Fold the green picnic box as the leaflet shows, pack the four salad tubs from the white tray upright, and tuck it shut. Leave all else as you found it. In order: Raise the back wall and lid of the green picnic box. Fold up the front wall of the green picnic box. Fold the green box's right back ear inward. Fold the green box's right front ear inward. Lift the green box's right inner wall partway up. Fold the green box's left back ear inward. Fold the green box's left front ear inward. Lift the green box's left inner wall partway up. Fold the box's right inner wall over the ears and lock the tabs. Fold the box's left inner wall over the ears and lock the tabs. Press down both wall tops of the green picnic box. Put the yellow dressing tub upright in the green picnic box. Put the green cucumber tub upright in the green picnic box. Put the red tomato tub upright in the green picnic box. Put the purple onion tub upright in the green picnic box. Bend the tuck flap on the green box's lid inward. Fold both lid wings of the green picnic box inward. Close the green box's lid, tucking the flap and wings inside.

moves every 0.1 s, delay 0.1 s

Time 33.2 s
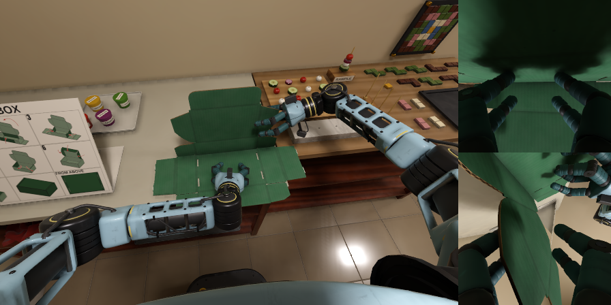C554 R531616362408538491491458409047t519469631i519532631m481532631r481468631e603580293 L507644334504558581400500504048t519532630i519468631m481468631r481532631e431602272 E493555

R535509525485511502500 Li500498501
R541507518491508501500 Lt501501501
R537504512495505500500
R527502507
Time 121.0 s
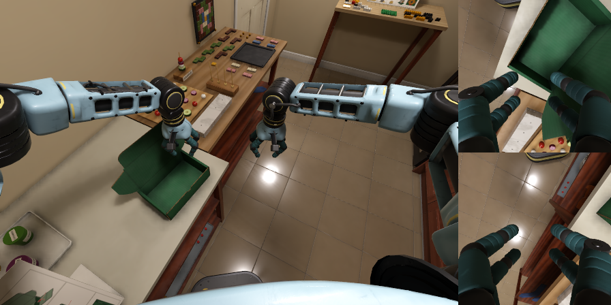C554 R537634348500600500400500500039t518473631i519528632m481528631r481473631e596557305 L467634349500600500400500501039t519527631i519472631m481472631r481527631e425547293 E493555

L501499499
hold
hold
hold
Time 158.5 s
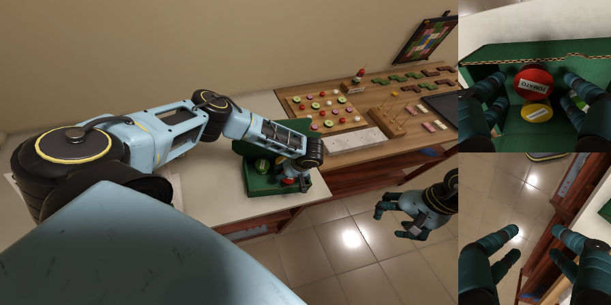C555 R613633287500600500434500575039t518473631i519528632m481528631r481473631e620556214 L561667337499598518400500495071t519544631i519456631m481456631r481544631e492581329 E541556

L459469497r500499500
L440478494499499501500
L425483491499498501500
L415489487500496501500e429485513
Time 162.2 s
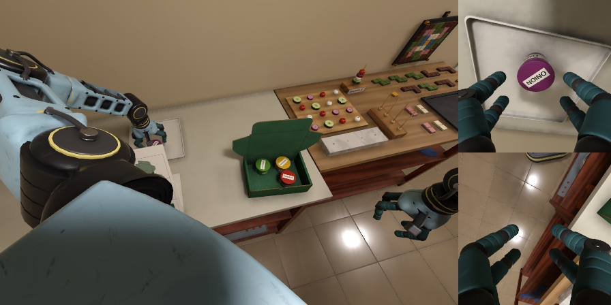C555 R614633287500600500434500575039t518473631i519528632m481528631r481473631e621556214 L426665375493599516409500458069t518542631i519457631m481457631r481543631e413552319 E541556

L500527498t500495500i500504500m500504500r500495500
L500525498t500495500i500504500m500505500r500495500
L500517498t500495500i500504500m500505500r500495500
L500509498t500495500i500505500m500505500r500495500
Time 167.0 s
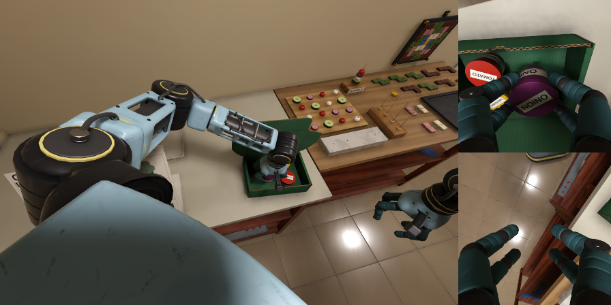C555 R613633287500600500434500575039t518473631i519528632m481528631r481473631e620556214 L541663335498599517400499495032t519523630i519475631m481472631r481526631e471581335 E541556

L498531498i501524492m501525492r501475491
L498519499i501524492m501525492r501475491
L498510499i501524492m501525492r501475491
Li501524492m501525492r501475491
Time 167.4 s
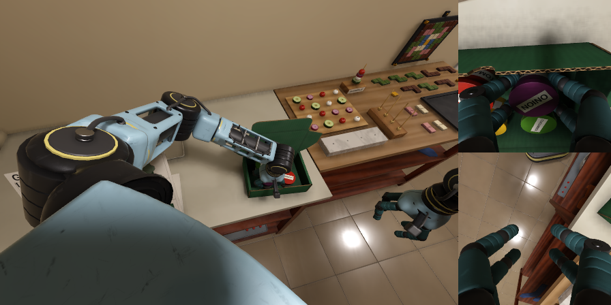C555 R613633287500600500434500575039t518473631i519528632m481528631r481473631e620556214 L542675334499599517400500495032t519523630i519475631m481472631r481526631e474586332 E541556

Li501524492m501525492r501475491
Lt499486496i501524492m501525492r501475491
Li502524492m502525492r501475491
Li502524492m502525492r502475491
Li502524492m502525492r502475492
Li502524492m502525492r502475492
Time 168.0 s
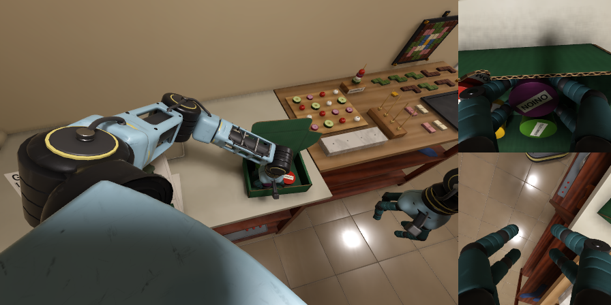C555 R613633287500600500434500575039t518473631i519528632m481528631r481473631e620556214 L541676334499598517400500495032t519523630i519475631m481472631r481526631e474586332 E541556

L498499500i502524492m502525492r502475491
Li502524492m502525492r502475491
Li502524492m502525492r502475491
Li502524492m502525492r502475491
Li502524492m502525492r502475491
Li502524492m502525492r502475491
Rt500504500i500495500m500495500r500504501 Lt499489497i501518494m501519495r501481494
R499498498502497500500t500506499i500490498m500491499r500508499 Lt500496499i500506499m500507499r500493499
R500497497504494500500t500504500i500496500m500496500r500504501 L499498499t500501500i500499500m500499500r500501500
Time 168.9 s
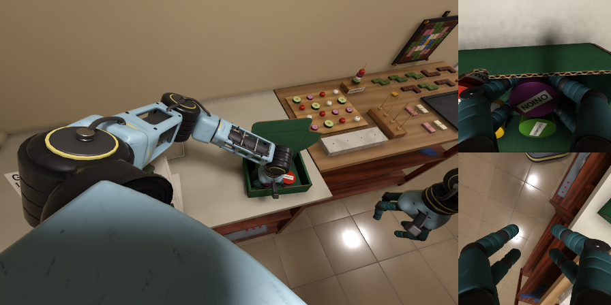C555 R613633287500600500434500575038t518473631i519527632m481527631r481473631e620556214 L541676335499598517400500495032t519523630i519475631m481472631r481527631e474586332 E541556

R501494495509488500500t500508498i500489497m500490497r500510497 L499497499t500503500i500497500m500497500r500503500
R502491493513482500500t500499500i500502500m500501500r500499500 L499494499t500505500i500496500m500495500r500505500
R502489491518476500500t500498500 L499487499t500513500i500489500m500490500r500511500
R503487490521472500500i500505501 L499477499
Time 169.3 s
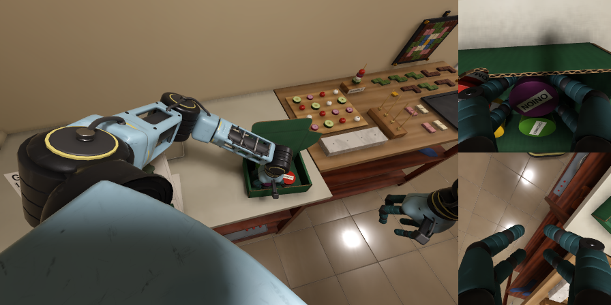C556 R614632286499600508426494567022t518480630i519518630m481519630r481481630e621556208 L541675334499598517400500495039t519527630i519471631m481469631r481530631e474586332 E541556

R503487490523469499500r500498501 L499465499t499507500i500493500m500495500r500505500
R503487491524468499500 L499456499500501500500i500498500m500501500
R503488491524468500500 L500454498500504500500m500502500r500499500e493479511
R504487491524468500500 L501457496501509499500
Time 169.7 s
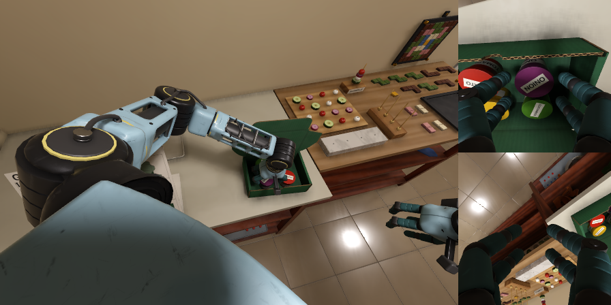C555 R615627284493595532408482534030t518477631i519523631m481523631r481477631e622556192 L541665335500598518400500495058t519537631i519463631m481461631r481538631e471582335 E541556

R504488491524468500500 L503465493502518497500
R504488492525468499500 L505472489503527495500
R504488492525468499500 L506477486504535494500
R504487492525468499500 L506478484504540493500
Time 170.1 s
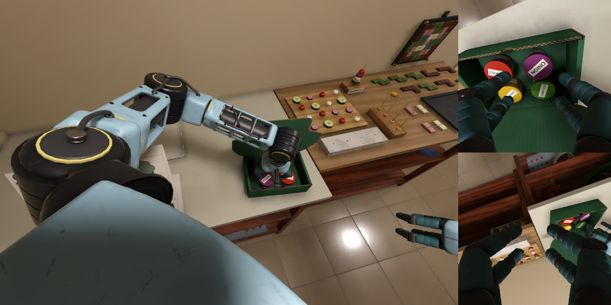C555 R616623281477583551403478492030t518477631i519523631m481523631r481477631e620557180 L542652333506598519401504513058t518537631i519463631m481463631r481537631e467576338 E541556

R505487493525467500500 L506479483504543493500
R505487493525468500500 L507479483504544492500
R504487493524469500500 L507480484504544492500e485484505
R503487494522472499500 L507480485504542492500
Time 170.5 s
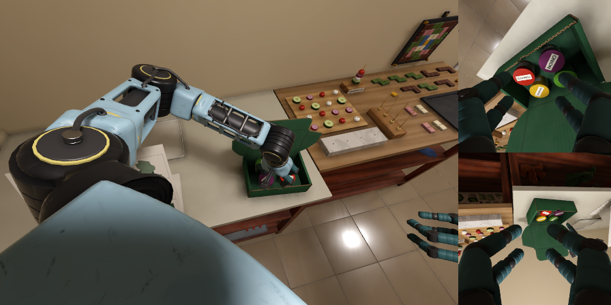C555 R618619279456568559413486452030t518477631i519523631m481523631r481477631e619560177 L546645327523596517419509558058t518537631i519463631m481463631r481537631e462572340 E541556

R502489495518477499500 L506482485504538493500
R501492496514482500500 L504484487503532494500
R500495497508489500500 L503488491502523495500
L502491494501515497500
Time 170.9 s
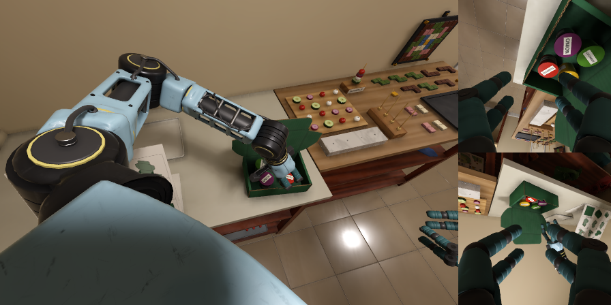C555 R619615277440555558431500428030t518477631i519523631m481523631r481477631e619563179 L548638322537593508454511588058t518537631i519463631m481463631r481537631e458567341 E541556

L501495497500508498500
hold
hold
hold
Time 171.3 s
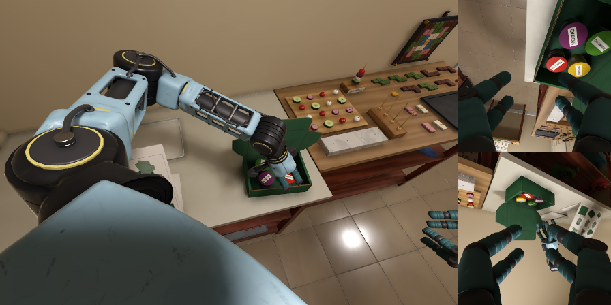C555 R619614277437553556434502424030t518477631i519523631m481523631r481477631e619564181 L549636321540592503467511594058t518537631i519463631m481463631r481537631e456566341 E541556

hold
hold
hold
R498499498
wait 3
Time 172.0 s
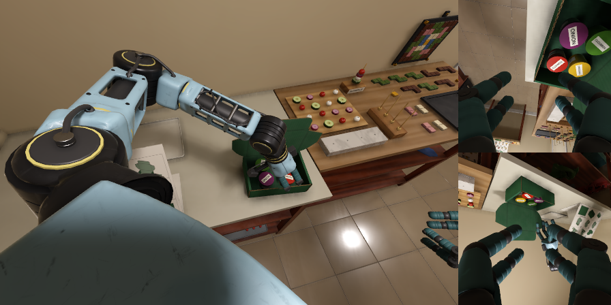C555 R619614276437553556434502425030t518477631i519523631m481523631r481477631e619563180 L549636321540591503467512594058t518537631i519463631m481463631r481537631e456566341 E541556

hold
B500499502
B501496510
B502491521
B504485532
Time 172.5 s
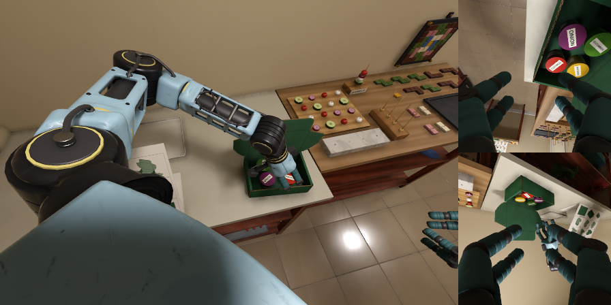C555 R619614276437553556434502425030t518477631i519523631m481523631r481477631e619563179 L550636321540591503467512594058t518537631i519463631m481463631r481537631e457566341 E541556

B505481543
B506477552
B507474560
B509471567
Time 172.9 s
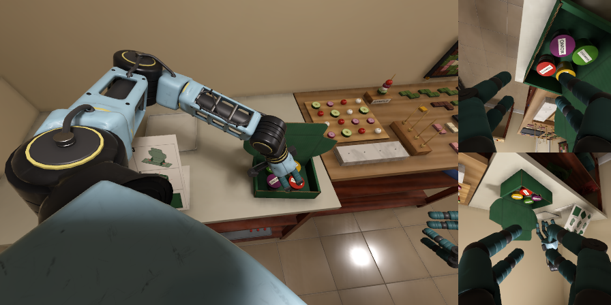C555 R619614276437553556434502425030t518477631i519523631m481523631r481477631e617563178 L549636321540591503467512594058t518537631i519463631m481463631r481537631e458566342 E541556

B509468573
B510466577
B510466579
B511466579
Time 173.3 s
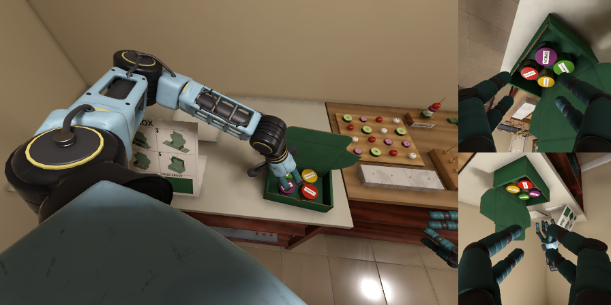C555 R619614276437553556434502425030t518477631i519523631m481523631r481477631e616564178 L550636321540591503467512594058t518537631i519463631m481463631r481537631e458566343 E541556

B510466578
B510467576
B509469572
B508471566
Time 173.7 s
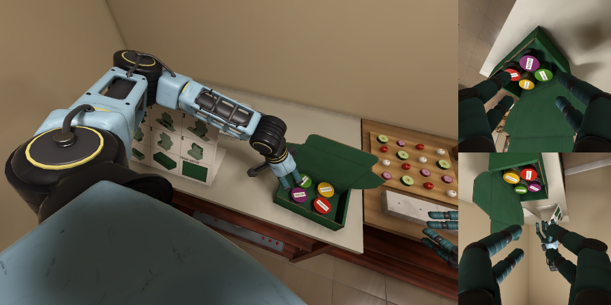C555 R619614277437553556434502425030t518477631i519523631m481523631r481477631e616563178 L549636321540591503467512594058t518537631i519463631m481463631r481537631e458566343 E541556

B507474559
B506478551
B505482541
B503486531
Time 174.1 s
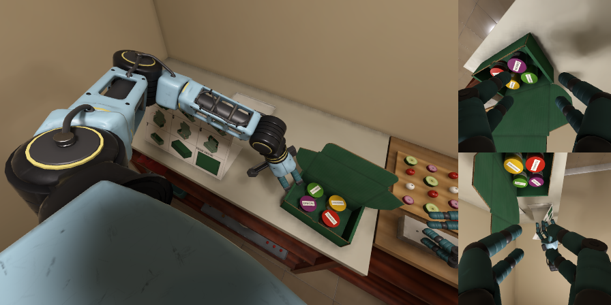C555 R618614276437553556434502425030t518477631i519523631m481523631r481477631e617563179 L549636321540592503467512594058t518537631i519463631m481463631r481537631e457566342 E541556

B502491520
B501496509
hold
hold
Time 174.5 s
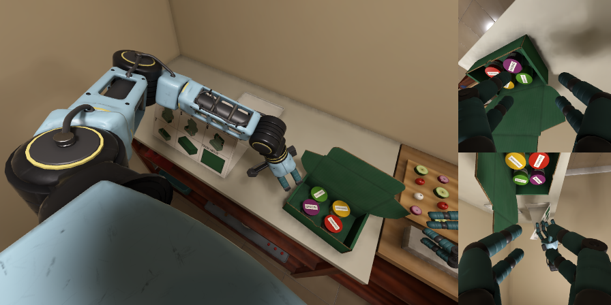C555 R618614276437553556434502425030t518477631i519523631m481523631r481477631e618563180 L549636321540591503467512594058t518537631i519463631m481463631r481537631e456566341 E541556

E494500
E472501
E440502
E407503
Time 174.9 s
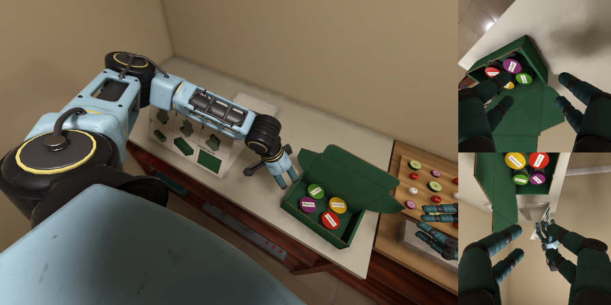C556 R616614283434553553439502421030t518477631i519523631m481523631r481477631e622563187 L544636323540591505462512592058t518537631i519463631m481463631r481537631e450566338 E538556

E383503
E373503
E381503
E404502
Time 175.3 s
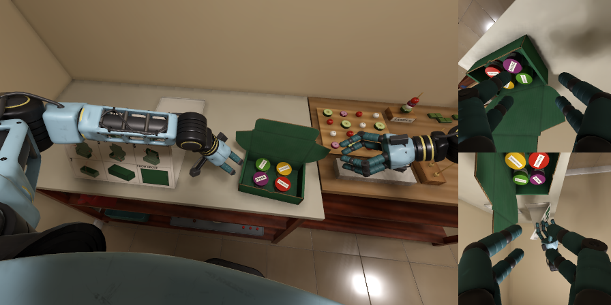C556 R580614328417553516483502401030t518477631i519523631m481523631r481477631e630563246 L498636330533591523423512563058t518537631i519463631m481463631r481537631e408566299 E510557

E439501
hold
hold
hold
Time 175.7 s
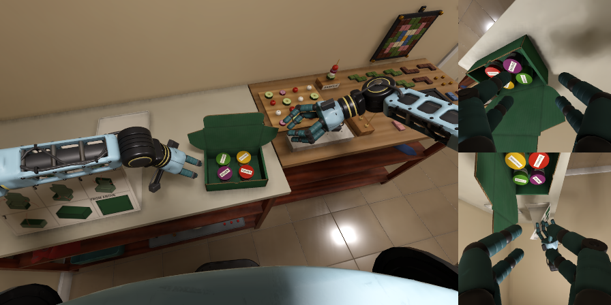C557 R552614344416553493510502400030t518477631i519523631m481523631r481477631e622563279 L472636325526591531409512541058t518537631i519463631m481463631r481537631e393565271 E495557

hold
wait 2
R495498502 L499499500501503500500t500495501i500505500m500505500r500495500
R490496507499500500500 L498498503502507500500t500497501i500502500m500502500r500498500
R480495517498500500500 L496497507503514499500t500494500i500509499m500509499r500491499
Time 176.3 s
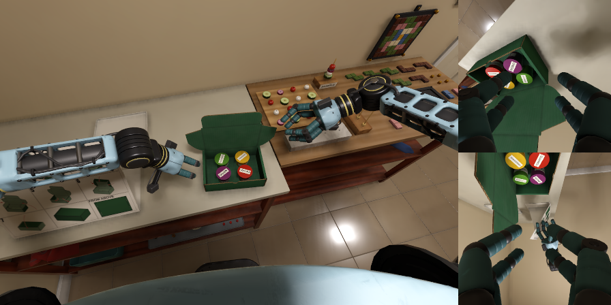C557 R550614345416553492511502401030t518477631i519523631m481523631r481477631e621563280 L471636325526591531410511541054t518535631i519465631m481465631r481535631e393565270 E494557

R472495526 L494496511505521499500i500505500m500505500r500495500
R467500534498500500500 L493495515507529499500t500495500i500505500m500505500r500495500
R467504537 L491494518508535499500t500495500i500505500m500504500r500495500
R474506532 L491493520509539499500t500495500m500504500
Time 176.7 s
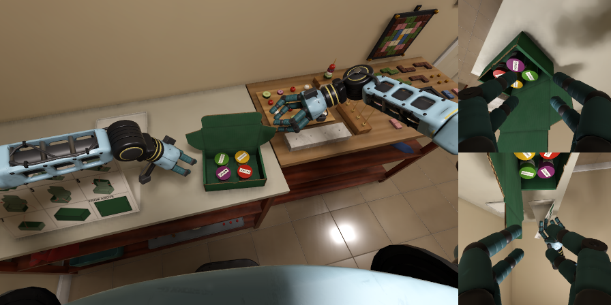C557 R542613355415553490511499401030t518477631i519523631m481523631r481477631e614565288 L470635329534589529424509564043t518530631i519471631m481471631r481529631e392564269 E494557

R482506524500501499500 L491493521509540499500t500495499i500509499m500509499r500491499
R490503513 L492492521510540498500t500498500i500502500m500502500r500498500
L493492521510539498500t500494499i500508498m500508498r500492498
R499500500 L494493525509535498500t500501501i500498501m500498501r500502501
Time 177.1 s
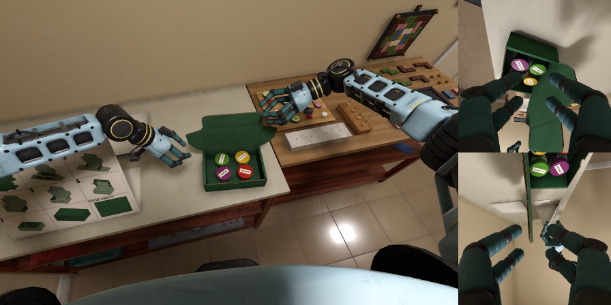C557 R536615362416553490511498401030t518477631i519523631m481523631r481477631e605568296 L467633335547587518460502592032t518525631i519477631m481476631r481523631e393562269 E494557

L496494531507529499500
L498496538505519499500i500496501r500504501
L500498542503511500500m500498500e531504529
L501499536
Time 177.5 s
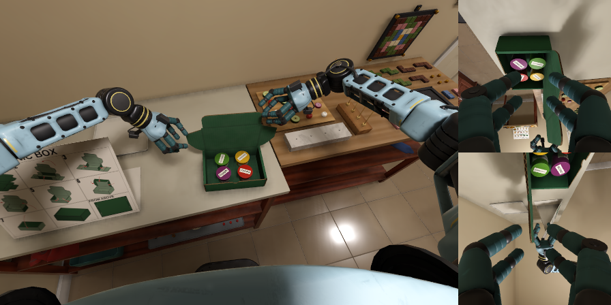C557 R536615363416553491510499401030t518477631i519523631m481523631r481477631e604568296 L466631347553585509491496599034t518525631i519475631m481475631r481525631e398565276 E494557

L501499526
R500499498 L500499514
hold
hold
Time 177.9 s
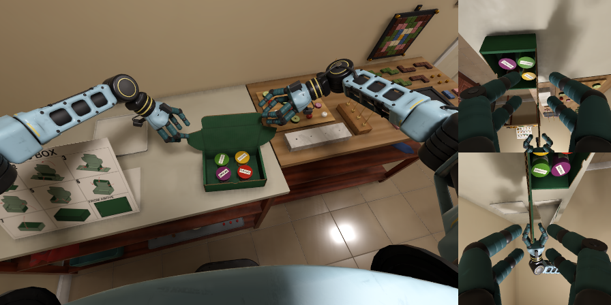C557 R535615362416553491510499401030t518477631i519523631m481523631r481477631e604568296 L466631355553585508494495600035t518526631i519475631m481475631r481525631e406566282 E494557

hold
L500500499501500500500
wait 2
R496502499499500500500t500504500i500495500m500496500r500505500
R491504500498500500500
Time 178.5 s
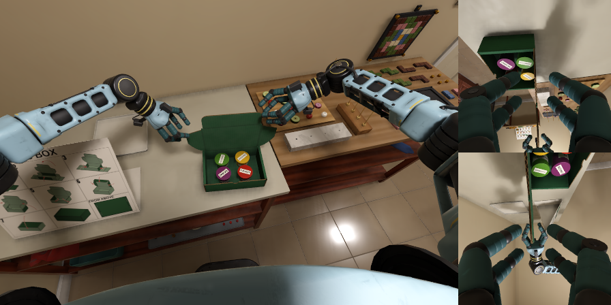C557 R536615363416553491510499401030t518477631i519523631m481523631r481477631e604568296 L466631356552585509493494600035t518526631i519475631m481475631r481525631e406566283 E494557

R485508499t500504500m500496500r500505500 L499499498
R481511498t500504500i500495500m500496500r500505500
R478513497t500504500i500495500m500496500r500505500
R479512496t500504500i500495500m500496500r500505500
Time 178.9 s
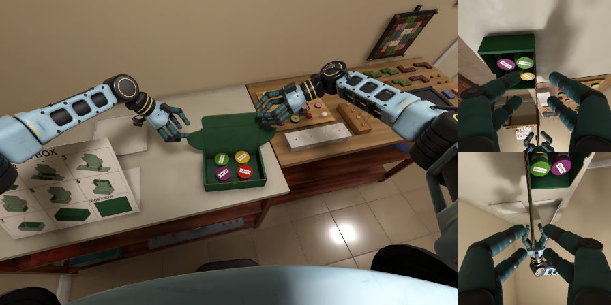C557 R532618363416553489510497401020t518481631i519518631m481518631r481482631e601569298 L466631356552585509493494600035t518526631i519475631m481475631r481525631e406566283 E494557

R483509496t500504500i500495500m500496500r500505500
R489506497t500504500i500495500m500496500r500505500
R494503497t500504500i500495500m500496500r500505500
Rt500504500i500495500m500496500r500505500
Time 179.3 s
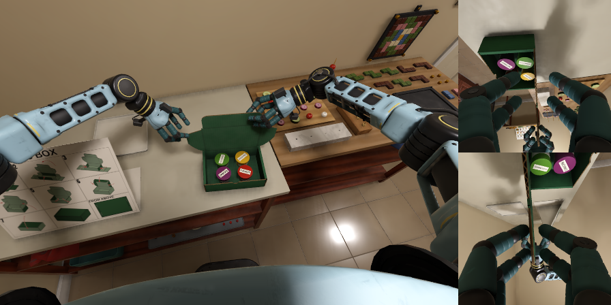C557 R526622362416553489510497401009t518487631i519512631m481514631r481488631e599571299 L466631356552585509493494600035t518526631i519475631m481475631r481525631e406566283 E494557

R499500498501500500500t500504500i500495500m500496500r500505500
R500499497503500500500t500504500i500495500m500496500r500505500
R500500495510500501500t500501500i500498500m500501500r500502500
R500500492518500502500t500508496i500486493m500487494r500514493
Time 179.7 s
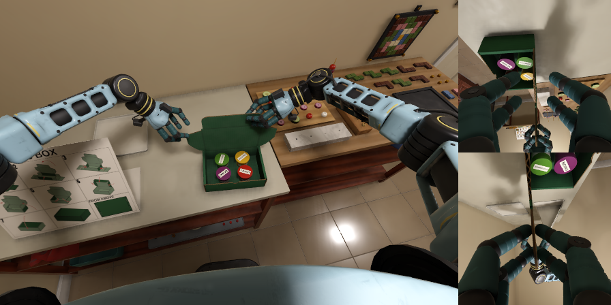C557 R525622362416553490510498401001t518491631i519507631m481510631r481493632e599572298 L466631356552585509493494600035t518526631i519475631m481475631r481525631e406566282 E494557

R501501488527500503500t500517490i500473482m500474484r500527482
R502502485534500503500t500523485i500464472m500466476r500535472
R502504485539500504500t500521487i500465473m500468478
R502506485542500504500t500520488m500469478r500535473
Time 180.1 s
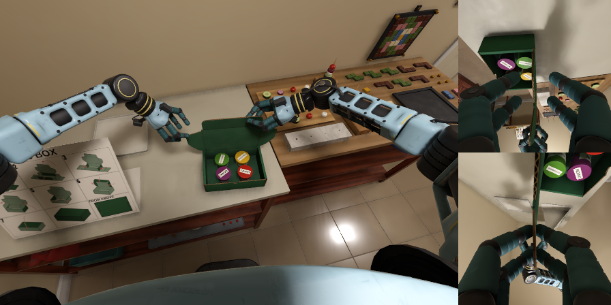C557 R525622359414552504510524404000t518494629i519506631m481507629r481494631e607573292 L466631356553585509493494600035t518526631i519475631m481475631r481525631e406566283 E494557

R502508486543500504500i500466474m500470479
R501509487543500505500r500535473
R501510488543500505500m500471480
R500512490544501504500
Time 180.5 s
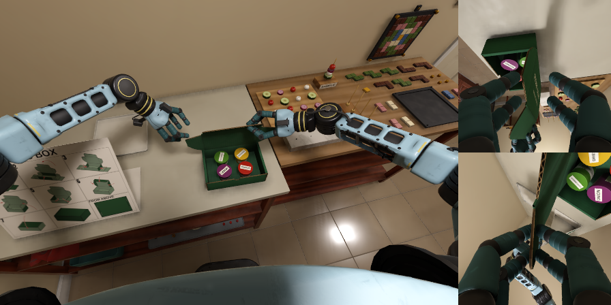C557 R525625355412539526508567426000t519494629i519507631m481506629r481493631e614579280 L466631356552585509493494600035t518526631i519475631m481475631r481525631e406566283 E494557

R500513492544502504500
R500515494544502504500i500465473m500472481
R501516496544502504500
R501516497543502504500e460546475
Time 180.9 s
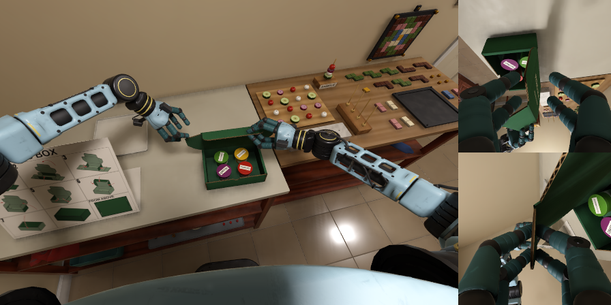C557 R525628353410517539503594467000t519494629i519507631m481505629r481493631e611593269 L466631356552585509493494600035t518526631i519475631m481475631r481525631e406566283 E494557

R500515498540503504500e458538485
R499513499536502504500
R499510500527502503500
R499506500519501502500t500519489i500464472
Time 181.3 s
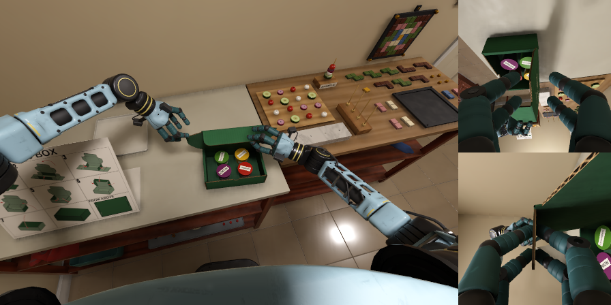C557 R526632353410493543499599512000t519494629i519507631m481506629r481493631e599606262 L466631356552585509493494600035t518526631i519475631m481475631r481525631e406566283 E494557

R499503499
R499501499505501500500
hold
hold
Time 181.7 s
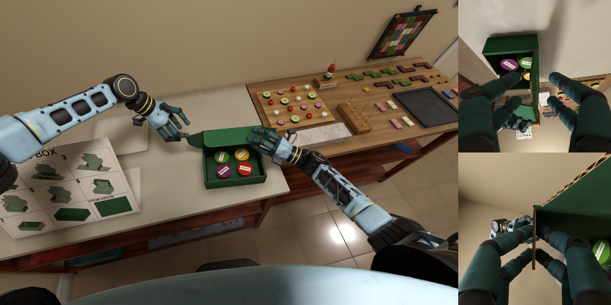C557 R526634353410485541497596528000t519494629i519506631m481506629r481493631e593609263 L466631356552585509493494600035t518526631i519475631m481475631r481525631e406566283 E494557

hold
Rm500472481r500536472
Rt500515492i500471480m500478487r500529481
R499498499497501500500t500505498i500489495m500492497r500511495
R499497498493501499500t500499500i500501500m500501500r500499500
R499494498485501498500t500497500i500503500m500503500r500497500
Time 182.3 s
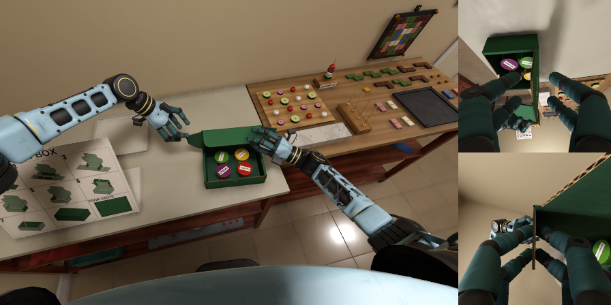C557 R526634353410485542497596527000t519493630i519507631m481506630r481492631e593609263 L466631356552585509493494600035t518526631i519475631m481475631r481525631e406566283 E494557

R500492497478500497500t500495500i500505500m500505500r500496500
R504488496471500497500t500483500i500519499m500518501r500483499
R509485495466500497500t500481501i500517500m500516501r500482498
R516482493463500496500t500489501i500512500r500483498
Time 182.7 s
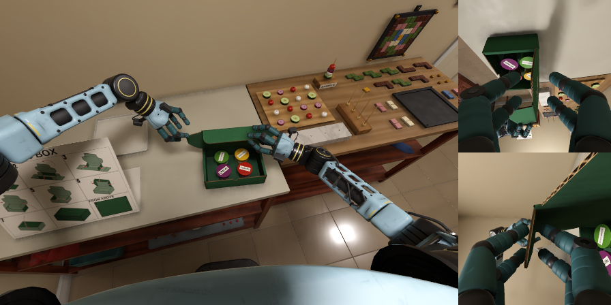C557 R527631352410500544500600500020t519482630i519518631m481516630r481480632e601605262 L466631356552585509493494600035t518526631i519475631m481475631r481525631e406566283 E494557

R522480492463500496500r500490498
R530479490465500496500m500503500r500497499
R533479491468500496500r500504501
R530485497470502494500r500506501
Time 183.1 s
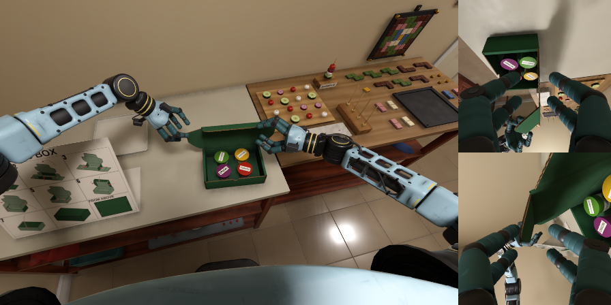C557 R534625350411522540504591459035t519474631i519525631m481525631r481468630e617589265 L466631356552585509493494600035t518526631i519475631m481475631r481525631e406566283 E494557

R524492504472503490500
R518500512471505487500
R515505517470506484500
R513508520469507482500
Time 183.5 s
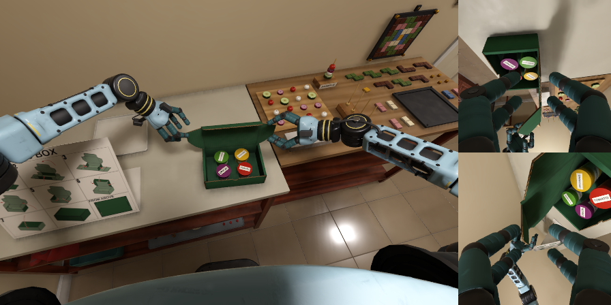C557 R542624352416544532511572431034t519475631i519525631m481525631r481474631e623574270 L466631356552585509493494600035t518526631i519475631m481475631r481525631e406566283 E494557

R513508521469508481500
R513508521469508480500
R512508520470508480500
R511508519471507482500
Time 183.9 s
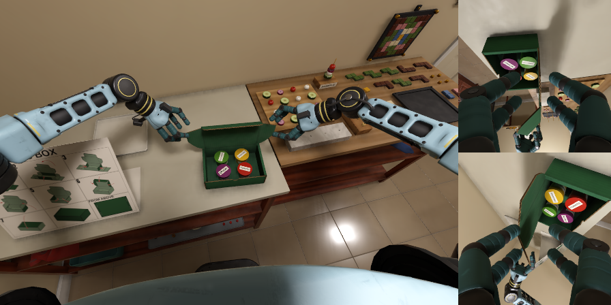C557 R547627358430569518516540410034t519475631i519525631m481525631r481474631e619570280 L466631356552585509493494600035t518526631i519475631m481475631r481525631e406566283 E494557

R509507517474507484500
R506505513480505487500
R503503508486504491500
R501501503
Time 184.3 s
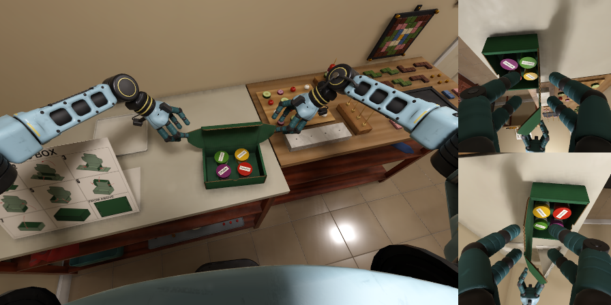C557 R551630364444583501514510401034t519475631i519525631m481525631r481474631e609569292 L466631356552585509493494600035t518526631i519475631m481475631r481525631e406566282 E494557

hold
R500499498499500499500
R499499498
hold
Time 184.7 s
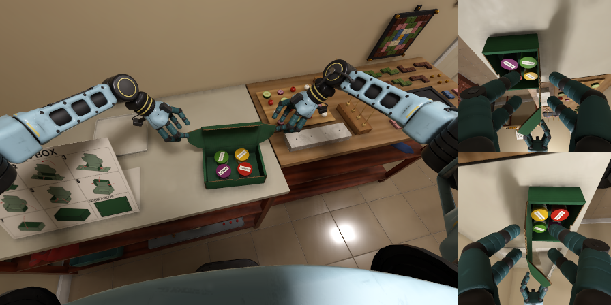C557 R551631365447585498512505401034t519475631i519525631m481525631r481474631e606568295 L466631356552585509493494600035t518526631i519475631m481475631r481525631e406566283 E494557

hold
hold
R497503502t500505500i500495500m500496500r500504500 L502502501500498500500t500494500i500505500m500505500r500495500
R494507506 L504506503500496500500
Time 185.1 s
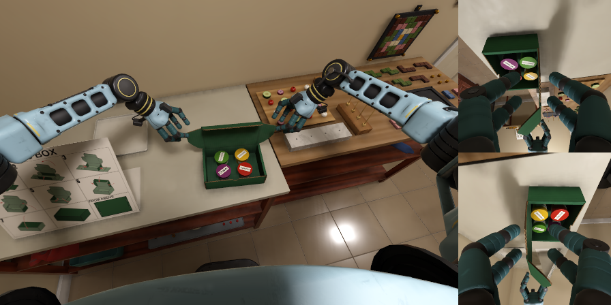C557 R551631365447585497512505401034t519475631i519525631m481525631r481474631e605568295 L466631356552585509493494600035t518525632i519475631m481475631r481525631e406566282 E494557

R490513507501501500500t500505500i500495500r500504500 L507512505499495500500t500494499i500505500r500495500
R486519506t500505500i500495500m500496500r500504500 L510518506499495500500t500494499i500505500m500505500r500495500
R485523503t500505500i500495500r500504500 L513522505500496500500t500494500i500505500m500505500r500495500
R484523501t500505500i500495500m500496500r500504500 L514523503i500505500r500495500
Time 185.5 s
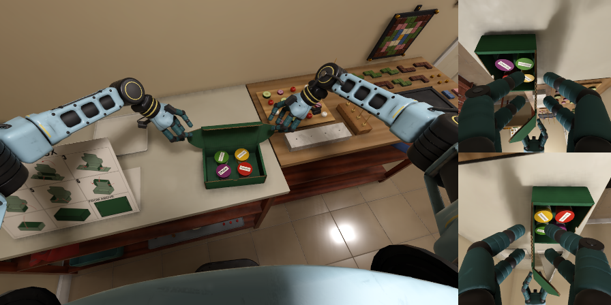C557 R547636367447585498512505401021t519482631i519519631m481521631r481479631e602570297 L468635358552585510488495599020t518517631i519481631m481480631r481519631e408568284 E494557

R487518499t500505500i500495500m500496500r500504500 L512520501t500496500i500505500m500505500r500495500
R491513498t500505500i500495500r500504500 L509514500t500495500i500505500m500504500r500495500
Rt500505500i500495500m500496500r500504500 L505508500t500495500i500505500m500504500r500495500
Rt500505500i500495500r500504500 Lt500495500i500505500m500504500r500495500
